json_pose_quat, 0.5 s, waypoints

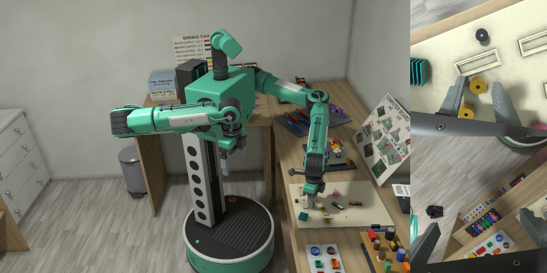R 383 -455 358, 0 0 -100, 0 100 0, 110. L 578 -173 28, 1 0 -100, 0 100 0, 38. Base. Camera 935 -1310 1085, -53 68 -51, 82 56 -11
{"right": {"position": [0.383, -0.455, 0.358], "rotation": [0.001, 0.000, -1.000, -0.001], "gripper": 0.110}, "left": {"position": [0.578, -0.173, 0.028], "rotation": [0.003, 0.002, 1.000, -0.002], "gripper": 0.038}, "base": [0.000, 0.000, 0.000]}

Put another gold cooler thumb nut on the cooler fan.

{"right": {"rotation": [0.000, -0.001, -1.000, 0.000]}, "left": {"position": [0.578, -0.173, 0.039], "rotation": [-0.001, 0.002, 1.000, 0.003], "gripper": 0.018}}
